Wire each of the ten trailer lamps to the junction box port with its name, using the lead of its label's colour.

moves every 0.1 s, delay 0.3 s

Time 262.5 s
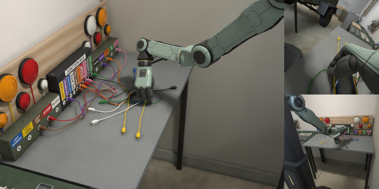C531 R508709577514599496473500404000t519550649i523563650m508553577r487550569e565638553

R525500498502505506500
R525500497502505506500
R525500497502505505500
R523500497502505505500
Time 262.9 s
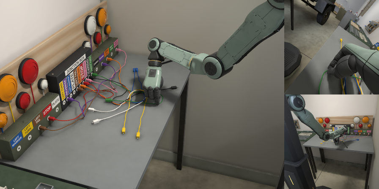C531 R517709576507600498468500405000t519550649i523563650m508554576r487551568e577647546

R519501498501504504500
R514501499501503503500
hold
R502501500
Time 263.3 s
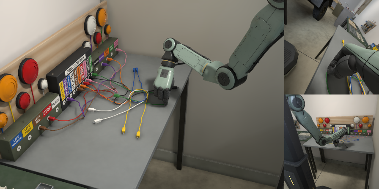C531 R527709575498600501461501408000t519550649i523563650m508554576r487551568e590655538

hold
hold
Rt502509497i501490497m500500501
Rt502501499i500498499m500499506r500498505
